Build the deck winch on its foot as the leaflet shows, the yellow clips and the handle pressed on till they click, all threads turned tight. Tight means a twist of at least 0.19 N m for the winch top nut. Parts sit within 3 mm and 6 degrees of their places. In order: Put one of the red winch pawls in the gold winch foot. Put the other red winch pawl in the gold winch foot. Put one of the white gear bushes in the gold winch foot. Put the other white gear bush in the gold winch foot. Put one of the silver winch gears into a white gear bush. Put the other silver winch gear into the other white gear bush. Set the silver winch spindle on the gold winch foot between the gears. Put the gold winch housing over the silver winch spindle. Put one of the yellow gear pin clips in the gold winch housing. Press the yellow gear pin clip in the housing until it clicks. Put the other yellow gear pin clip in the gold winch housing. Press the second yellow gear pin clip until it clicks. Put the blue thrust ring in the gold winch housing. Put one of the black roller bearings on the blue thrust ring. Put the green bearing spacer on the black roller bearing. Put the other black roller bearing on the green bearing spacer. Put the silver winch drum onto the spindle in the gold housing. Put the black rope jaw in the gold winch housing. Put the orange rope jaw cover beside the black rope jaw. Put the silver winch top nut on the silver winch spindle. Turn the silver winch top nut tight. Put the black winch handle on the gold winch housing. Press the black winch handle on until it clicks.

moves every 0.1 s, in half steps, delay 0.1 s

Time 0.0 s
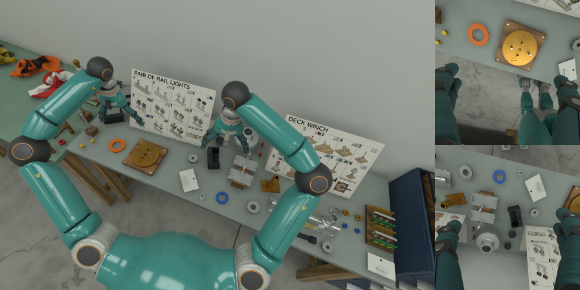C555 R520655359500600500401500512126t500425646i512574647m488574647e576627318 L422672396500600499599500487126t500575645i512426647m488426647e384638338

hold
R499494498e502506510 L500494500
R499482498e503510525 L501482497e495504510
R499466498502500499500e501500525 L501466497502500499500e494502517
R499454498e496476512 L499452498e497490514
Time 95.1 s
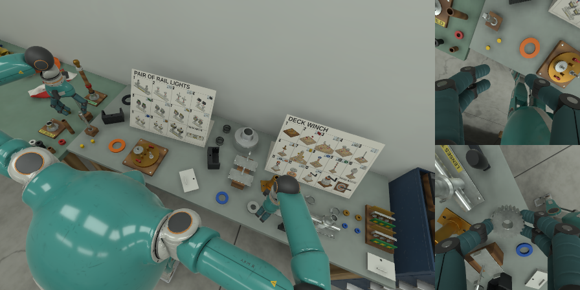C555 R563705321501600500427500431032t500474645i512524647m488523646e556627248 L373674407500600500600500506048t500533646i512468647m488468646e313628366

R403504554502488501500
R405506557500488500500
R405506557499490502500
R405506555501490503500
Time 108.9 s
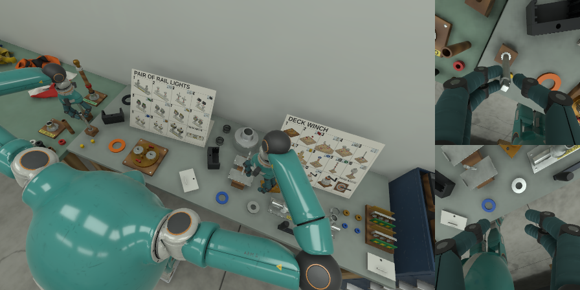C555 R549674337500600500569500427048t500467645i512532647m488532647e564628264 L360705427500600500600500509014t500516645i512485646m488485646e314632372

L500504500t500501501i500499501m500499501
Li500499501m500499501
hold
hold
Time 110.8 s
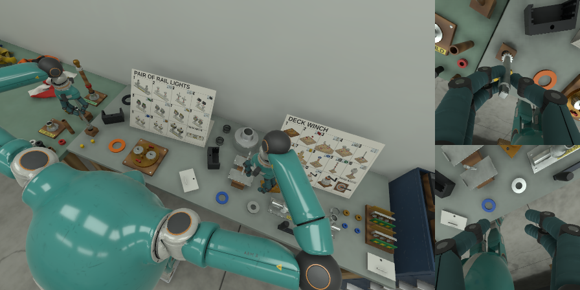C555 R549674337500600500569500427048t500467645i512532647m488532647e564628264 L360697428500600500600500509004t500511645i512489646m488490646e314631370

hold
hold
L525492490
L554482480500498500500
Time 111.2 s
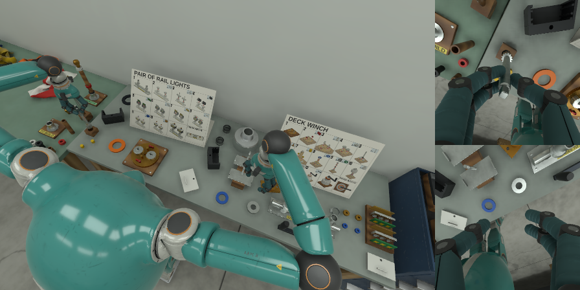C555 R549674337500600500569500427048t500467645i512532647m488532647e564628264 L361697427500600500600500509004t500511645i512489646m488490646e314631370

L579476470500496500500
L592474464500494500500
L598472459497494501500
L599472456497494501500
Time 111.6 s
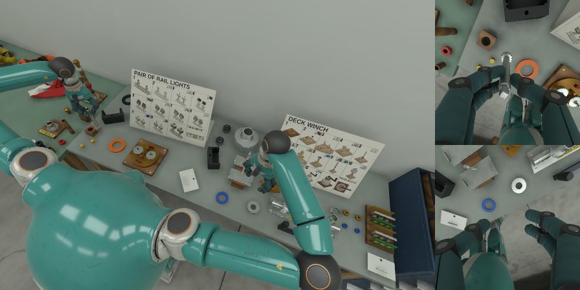C555 R549674337500600500569500427048t500467645i512532647m488532647e564628264 L378692421500600501599500512004t500511645i512489646m488490646e317631376

L600476454500496500500e546494555
L598480453500496500500e554492556
L599484451498494499500e564492558
L600492449498494499500e574494559
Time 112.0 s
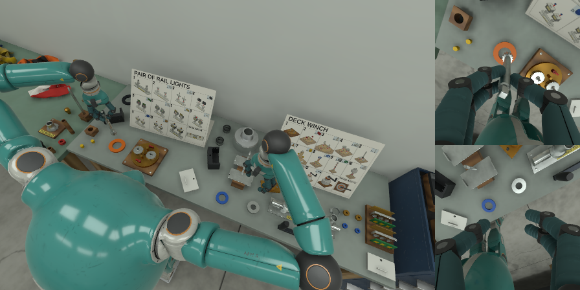C555 R549674337500600500568500427048t500467645i512532647m488532647e564627264 L399688411499600500599501515004t500511645i512489646m488490646e327630388

R500496500501500498500 L601488452500494500500e580488555
L600496449500494500500e589492554
L595504450500494500500e595494548
L589510454e592496540
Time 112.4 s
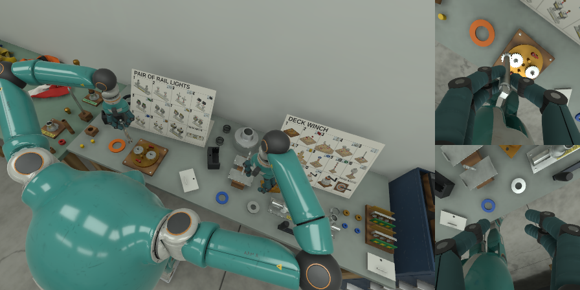C555 R549674337500600500569500427048t500467645i512532647m488532647e564628265 L421686400499600500598501520004t500511645i512489646m488490646e345629400

L568522465498498499500e573502529
L544530478
L521520491
hold
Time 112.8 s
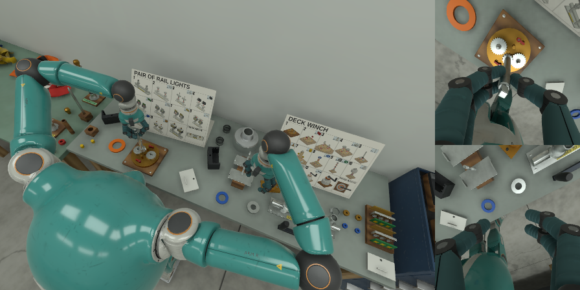C555 R550674337500600500569500427048t500467645i512532647m488532647e564628265 L434691394498600499598502521004t500511645i512490646m488490646e361629407

hold
hold
L502502501501510503500
L505504504500520504500
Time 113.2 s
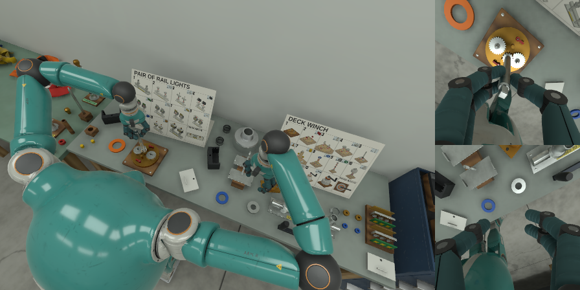C555 R549674337500600500569500427048t500467645i512532647m488532647e564628265 L434692394499600499598501520004t500511645i512489646m488490646e362630407

L505502504500514504500
hold
hold
L498500499
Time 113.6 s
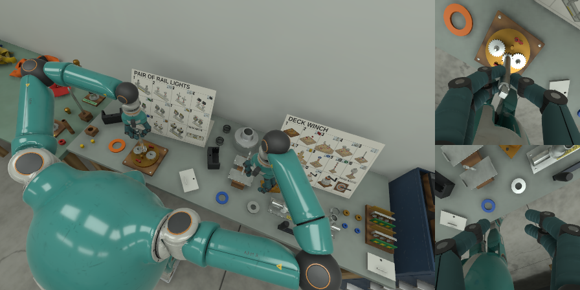C555 R550674337500600500569500427048t500467645i512532647m488532647e564628265 L435692395496600500599504512004t500511645i512490646m488490646e364630408

hold
L498502499498500499500
L498506499498498499500
L500510500
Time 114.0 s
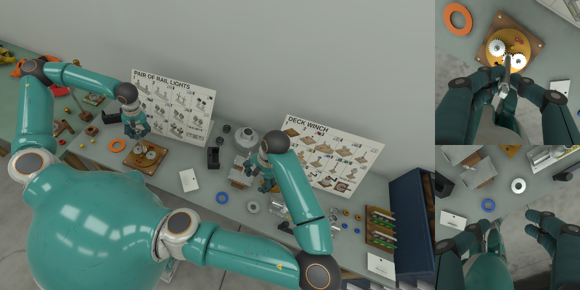C555 R549674337500600500569500427048t500467645i512532647m488532647e564628265 L434693394496600499599504512004t500511645i512490646m488490646e364631408

L500514500
L501520498
L501526498
L500522500
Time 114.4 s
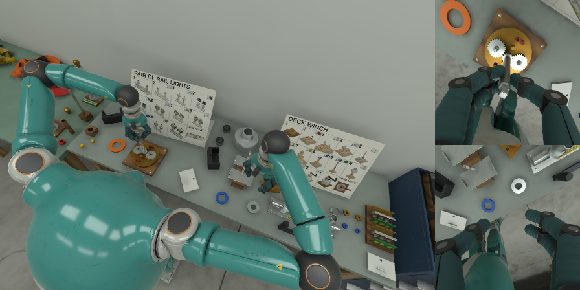C555 R549674337500600500569500427048t500467645i512532647m488532647e564628265 L434697394496600499599504513004t500511645i512490646m488490646e364632409

L500514500
L500508500
hold
L500500500
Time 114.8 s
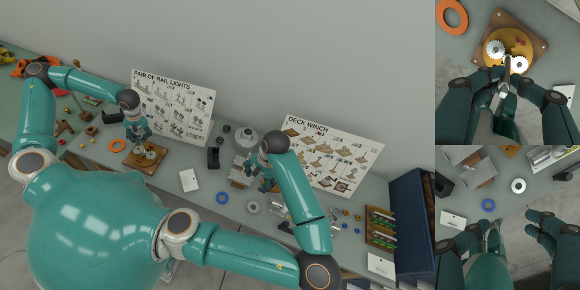C555 R549674337500600500569500427048t500467645i512532647m488532647e564628265 L434700394496600499599504513004t500511645i512490646m488490646e364635409

hold
L502502501
hold
L499502502
L497498501
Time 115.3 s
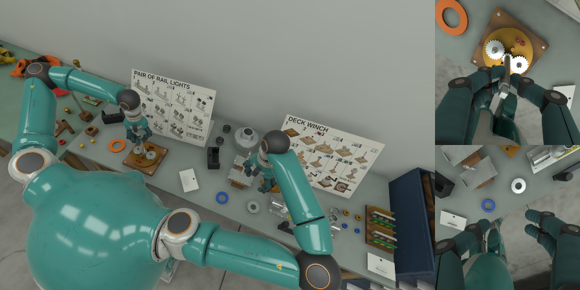C555 R549674337500600500569500427048t500467645i512532647m488532647e564628265 L435700394496600499599504513004t500511645i512490646m488490646e365635409

hold
L499498497
L501500496
hold
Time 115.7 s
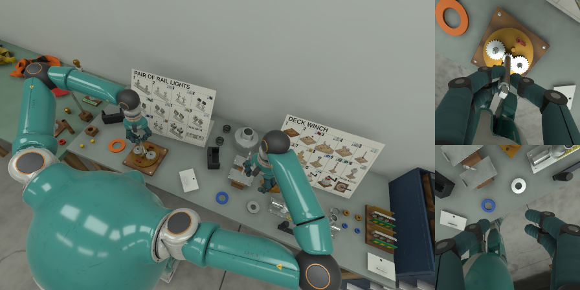C555 R549674337500600500569500427048t500467645i512532647m488532647e564628265 L434700394496600499599504513004t500511645i512490646m488490646e364635409

L502500501
L499502502
hold
hold
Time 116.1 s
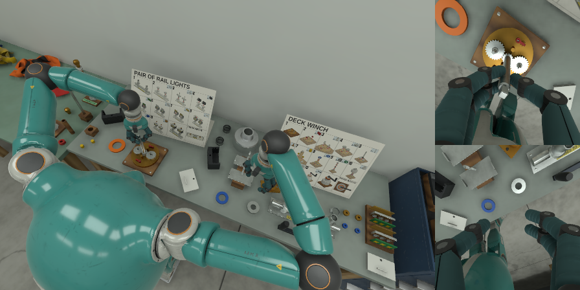C555 R549674337500600500569500427048t500467645i512532647m488532647e564628265 L434701394496600499599504513004t500511645i512490646m488490646e364635409

hold
L500500500500492500500
L501502498502484501500
L501502498
L500502500500496500500
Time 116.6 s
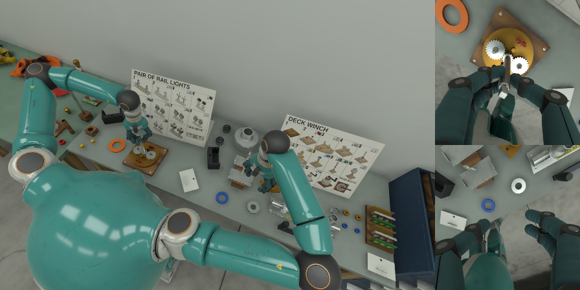C555 R549674337500600500569500427048t500467645i512532647m488532647e564628265 L434701394496600499598504519004t500511645i512490646m488490646e364635410

hold
hold
hold
R518514509500496500500t500502500i500498500m500498500 L500500500t500496499i500504499m500503499
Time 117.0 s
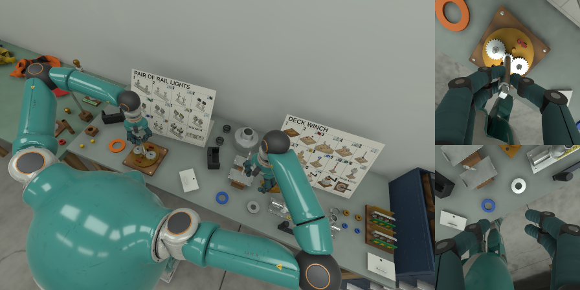C555 R549674337500600500569500427048t500467645i512532647m488532647e564628265 L434702394496600499598504521004t500511645i512490646m488490646e364635410

R535528521500492500500t500508499i500493499m500493499 Lt500499500i500501500m500501500
R552542532500490500500t500503499i500497499m500497499 Lt500502500i500498500m500498500
R561550537500488500500t500500501i500499500m500499500 Lt500503500i500497500m500497500
R566554539501486498500t500497500 Lt500504500i500496500m500496500
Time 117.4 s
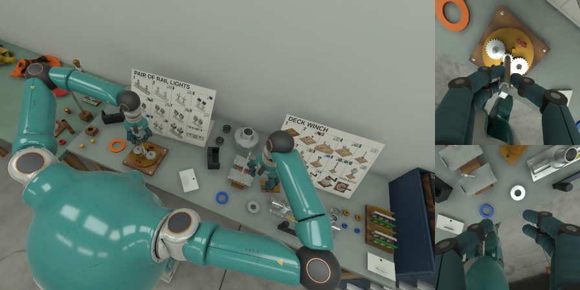C555 R556679341500600500572500431039t500472645i512528646m488528646e565629267 L434702394496600499598504521006t500512646i512489647m488489646e364635410

R568556540501484498500 Lt500508500i500492500m500491500
R568556540501484498500t500499500i500501500m500501500 Lt500515500i500485500m500484500
R568556540501486498500 L500496500m500487500
R565554539501486498500 L500472500
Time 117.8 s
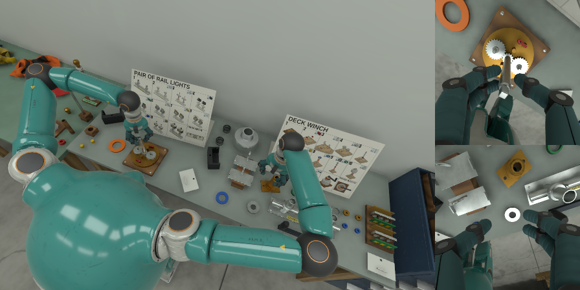C555 R570691350500600500579500439043t500469645i512529647m488529647e568634275 L434702394496600499598504521022t500520646i512481647m488481646e364635410

R561550537501486498500 L500444500
R551540529501490498500 L498416499
R537530522 L491404501e488452481
R519516511 L460414509500502500500e457458471
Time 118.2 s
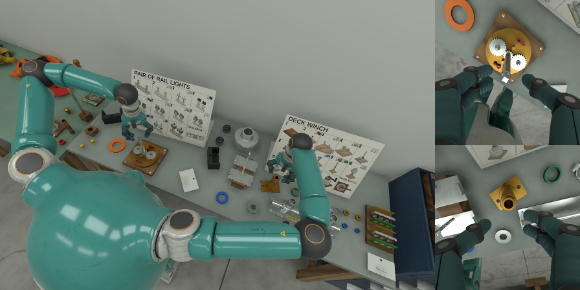C555 R583702358500600500585500447044t500469645i512530647m488530647e571640284 L434691394496600499598504521040t500529645i512472647m488472646e363630408

L428434516500506500500e423476465
L404460522500508500500e402496460
L395476525501508498500e395504449
L393484525499510497500e393506437
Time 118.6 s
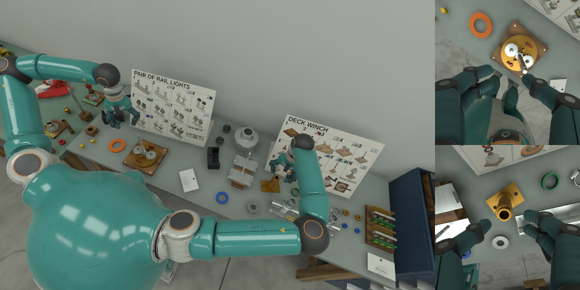C555 R586705359500600500585500447044t500469645i512530647m488530647e571641286 L421676397497600500598503517040t500529645i512472647m488472646e349625401

L394492523499510497500e400508429
L394496523501510498500
L392500522501510498500
L394502523500508500500
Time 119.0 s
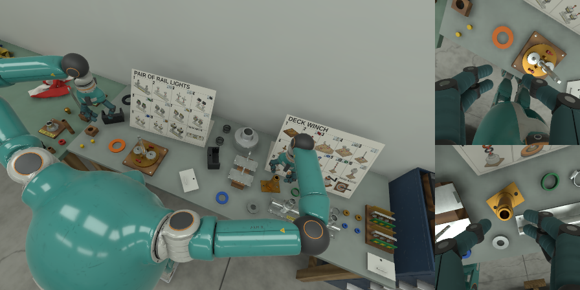C555 R586704359501600500585500447044t500469645i512530647m488530647e571641285 L398674402500600500599500510040t500529645i512472647m488472646e327626386

L400500523500506500500
L418498519
L438500513
L468500507
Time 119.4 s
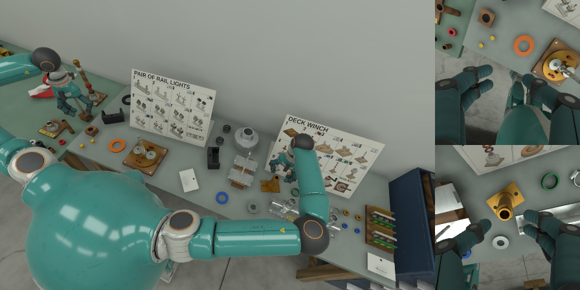C555 R585704359501600500585500447044t500469645i512530647m488530647e571641286 L377674407500600500600500506040t500529645i512472647m488472646e314628369

L489500502
L500500500
hold
hold
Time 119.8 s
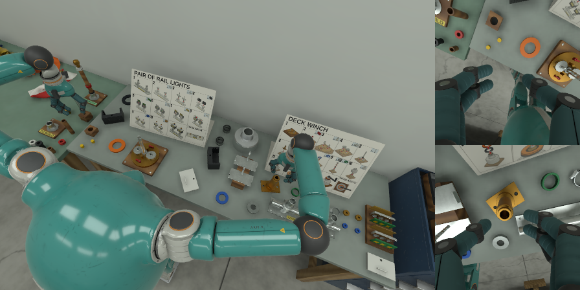C555 R586704359501600500585500447044t500469645i512530647m488530647e571641286 L373674407500600500600500506040t500529645i512472647m488472646e313628366

hold
R495512502t500501500i500499500m500499500
R492526504t500509498i500493499m500493499
R493540502500498500500t500503500i500497500m500497500
R496544500t500508498i500494499m500494499
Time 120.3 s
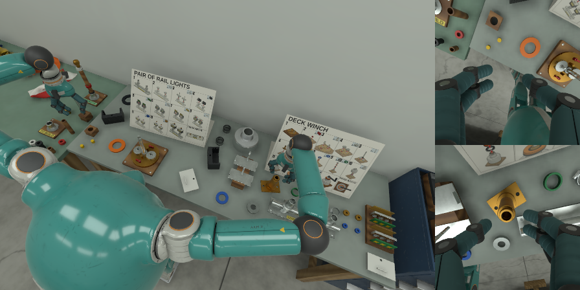C555 R585707360501600500585500447041t500471645i512528646m488528646e571642286 L373674407500600500600500506040t500529645i512472647m488472646e313628366

R498542499t500518494i500486496m500486496
R500538500t500504499i500496499m500496499
R500532500t500494502i500503501m500503501
R501532498t500491504i500505502m500507503
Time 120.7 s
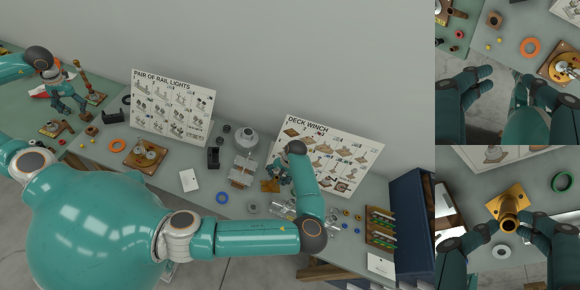C555 R584715360501600501585500447022t500481643i512521645m488519644e572644286 L373674407500600500600500506040t500529645i512472647m488472646e313628366

R502516501m500505502
Rt500498501i500502501
hold
Ri500499500
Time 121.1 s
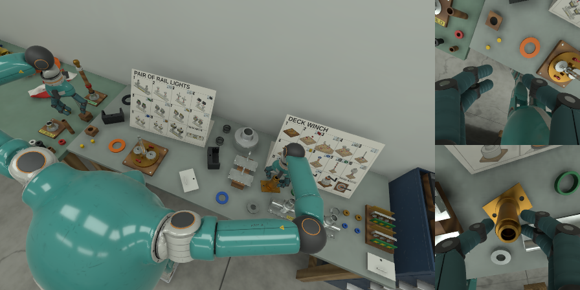C555 R584719360501600500585500447036t500472646i512526647m488525647e572646287 L373674407500600500600500506040t500529645i512472647m488472646e313628366

Rt500506500i500495500m500495500
Ri500494500m500494500
Rt500506500i500494500m500494500
Rt500507500i500494500m500494500
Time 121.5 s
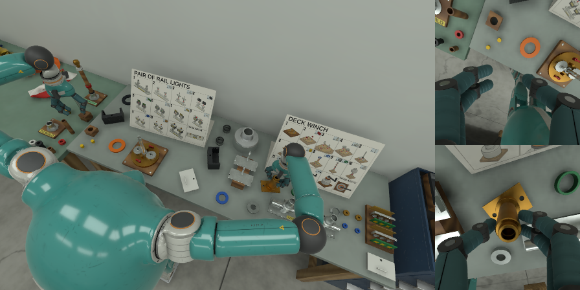C555 R584719360501600500585500447027t500477646i512522647m488521647e572646287 L373674407500600500600500506040t500529645i512472647m488472646e313628366

Rt500502499i500499499m500494499
Rm500494499
Rt500509497i500493498m500495498
Rt500521492i500484495m500487495
R500496500t500526489i500480493m500483493
R500482500
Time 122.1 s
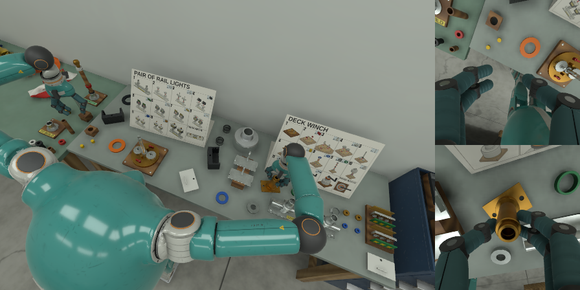C555 R584719360501600500585500447022t500480646i512520647m488517647e572646287 L373674407500600500600500506040t500529645i512472647m488472646e313628366

R500468500t500525488i500479492m500482492
R499468502t500528486i500477491m500480491
R497476501t500530484i500474489m500478490
Rt500531483i500473488m500477489
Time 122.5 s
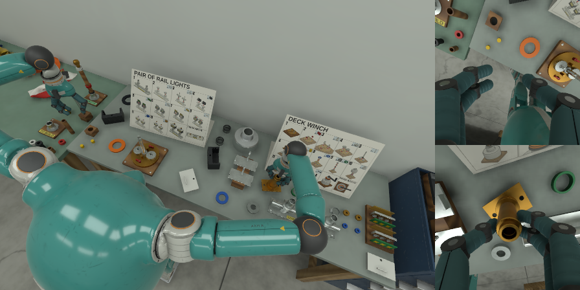C555 R584715360500600500585500447020t500481646i512520647m488517646e572644286 L373674407500600500600500506040t500529645i512472647m488472646e313628366

hold
hold
hold
E494495
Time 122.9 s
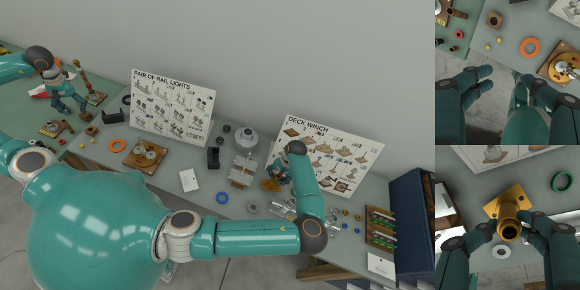C555 R584714360500600500585500447020t500482645i512520647m488516646e572644286 L373674407500600500600500506040t500529645i512472647m488472646e313628366

E478481
E462469
E461468
hold
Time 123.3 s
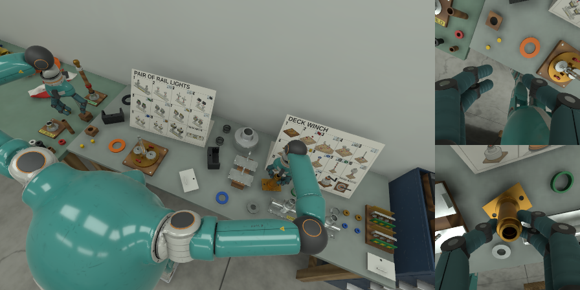C555 R584714360500600500585500447020t500482645i512520647m488516646e572644286 L373674407500600500600500506040t500529645i512472647m488472646e313628366

hold
R500494500
hold
hold
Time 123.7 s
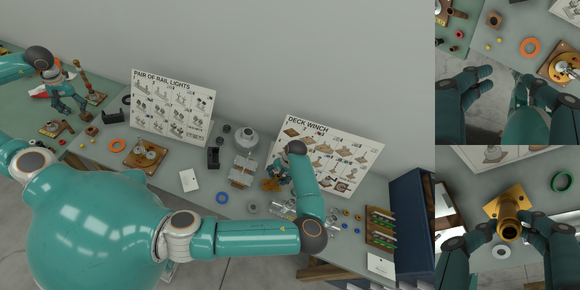C555 R584714360500600500585500447020t500482645i512520647m488516646e572644286 L373674407500600500600500506040t500529645i512472647m488472646e313628366

hold
hold
R494468501
R487438502
R473414505500504500500
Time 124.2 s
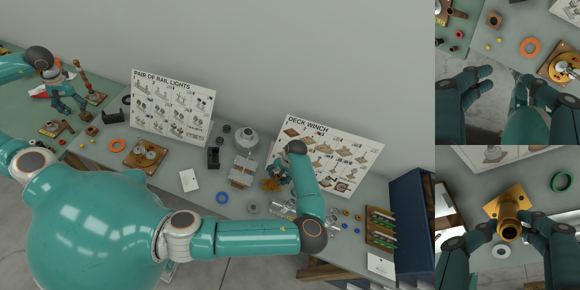C555 R584713360500600500585500447020t500482645i512520647m488516646e571644286 L373674407500600500600500506040t500529645i512472647m488472646e313628366

R458406508500506500500e495472503
R442404513500508500500e495470507
R434408516500508500500
R423416518500508500500
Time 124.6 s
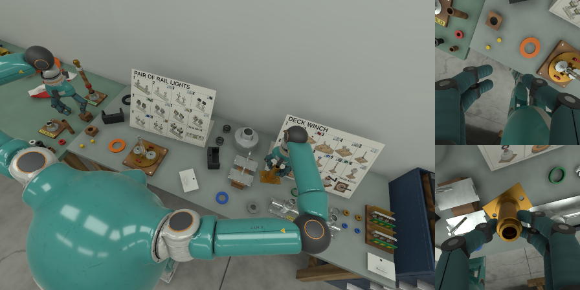C555 R576694362501600500583500444020t500482645i512520647m488516646e570638286 L373674407500600500600500506040t500529645i512472647m488472646e313628366

R419424519500508500500
R413430520500506500500
R408436521500506500500
R404446524500508500500
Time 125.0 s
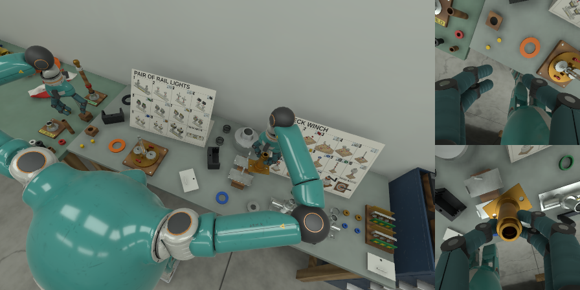C555 R559679365502600500580499440020t500482645i512520647m488516646e570635292 L373674407500600500600500506040t500529645i512472647m488472646e313628366

R401454526500508502500e488486563
R397460527500508502500e484480564
R395464525500508500500
R395470527500506500500
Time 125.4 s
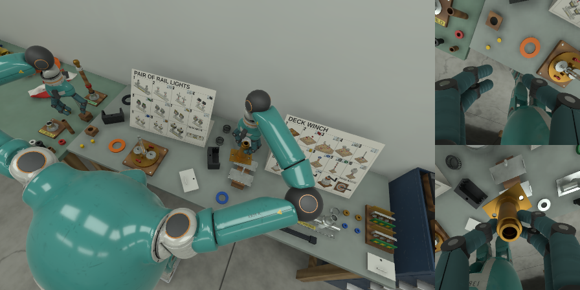C555 R538669371502600500576499435020t500482645i512520647m488516646e567632305 L373674407500600500600500506040t500529645i512472647m488472646e313628366

R395474527500506502500e468476571
R393480526500508502500e461464566
R393482526500508500500e454466571
R393488526500508500500e451478574
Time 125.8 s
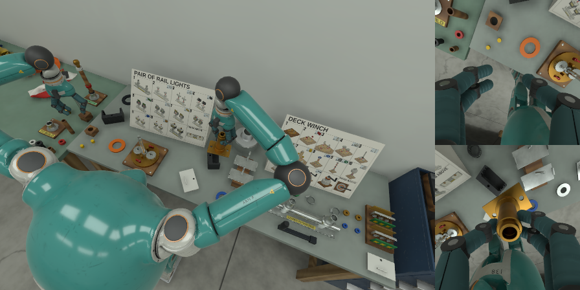C555 R516664376502600500573498432020t500482645i512520647m488516646e560627320 L373674407500600500600500506040t500529645i512472647m488472646e313628366

R393490524500508500500e445482573
R392492524502506500500e440480568
R392496524502506500500e434482567
R392502524500508502500e431486564
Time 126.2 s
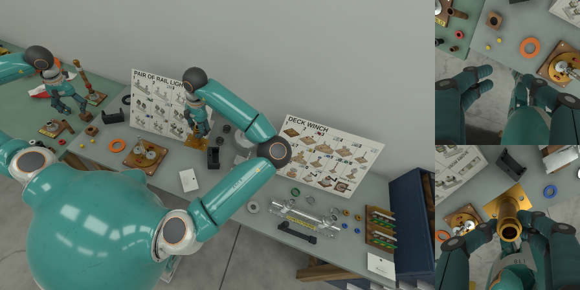C555 R493663381503600500569498428020t500482645i512520647m488516646e548622336 L373674407500600500600500506040t500529645i512472647m488472646e313628366

R393502524500508502500e425488561
R394506522500506500500e420490556
R394510520500506500500e417492551
R392510520502508500500e414494546
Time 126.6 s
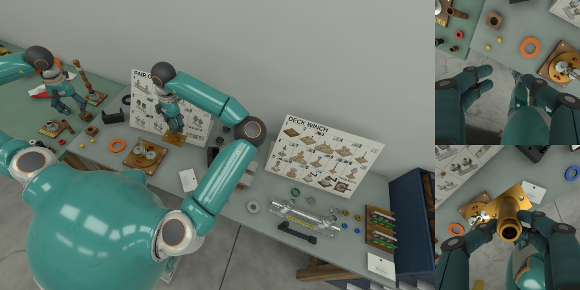C555 R470665386503600499565497424020t500482645i512520647m488516646e532620350 L373674407500600500600500506040t500529645i512472647m488472646e313628366

R394514520502508500500e410498542
R397514519e410500536
R403512518500502500500e409500527
R420512515500502500500e425506520
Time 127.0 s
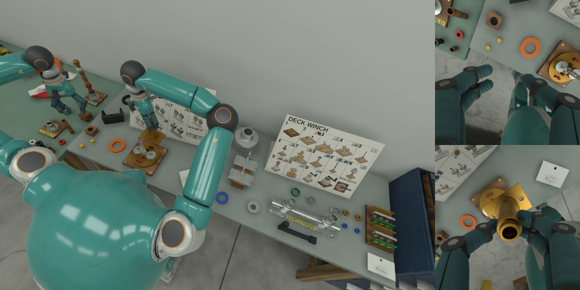C555 R447669391503600499561498421020t500482645i512520647m488516646e513620359 L373674408500600500600500506040t500529645i512472647m488472646e313628366

R441506511e443502511
R468502506e471500505
Re492498500
hold
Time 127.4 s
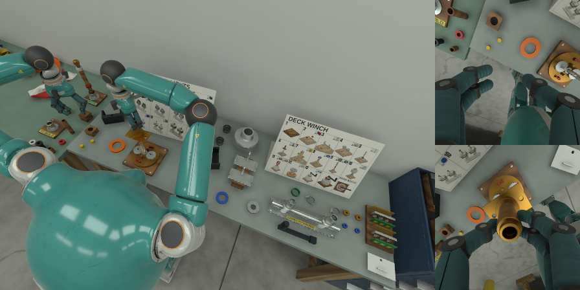C555 R433672393503600499561497421020t500482645i512520647m488516646e500621363 L373674407500600500600500506040t500529645i512472647m488472646e313628366

R502492498
hold
hold
R498498500
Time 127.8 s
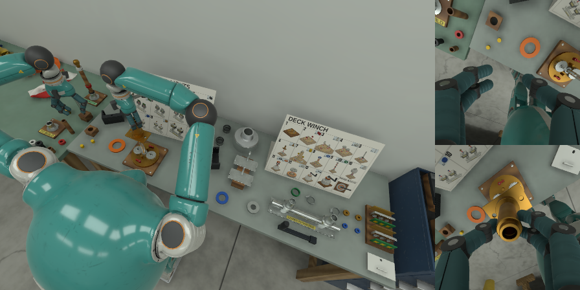C555 R434672393503600499561498421020t500482645i512520647m488516646e500621363 L373674407500600500600500506040t500529645i512472647m488472646e313628366

R498504502498498498500
R498508502
R500508500
R500508498
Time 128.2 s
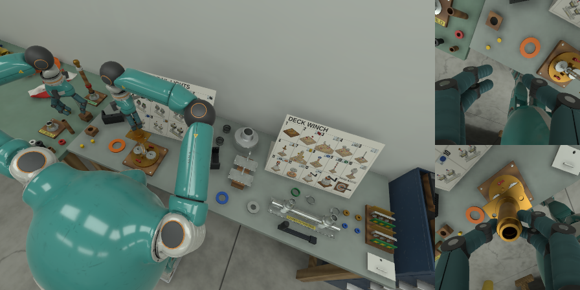C555 R433674394504600498561496421020t500482645i512520647m488516646e499622363 L373674407500600500600500506040t500529645i512472647m488472646e313628366

R500506498
R500504500
hold
R498498500
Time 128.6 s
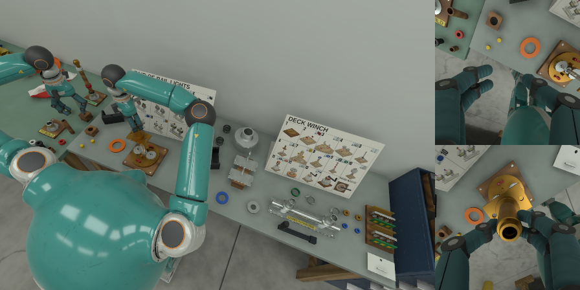C555 R433676394504600498561496421020t500482645i512520647m488516646e500623364 L373674407500600500600500506040t500529645i512472647m488472646e313628366

R498498498
R500498498
R502496498
Rt500530484
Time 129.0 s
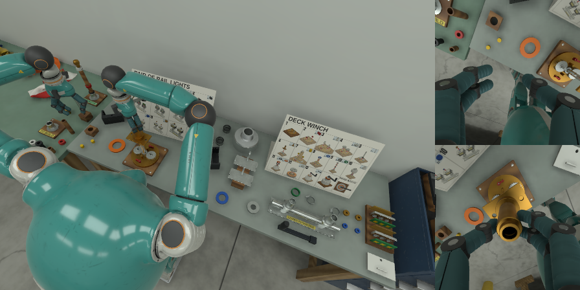C555 R433677393504600498561496421020t500482645i512520647m488516646e500623364 L373674407500600500600500506040t500529645i512472647m488472646e313628366

R500494500
R498496502
hold
hold
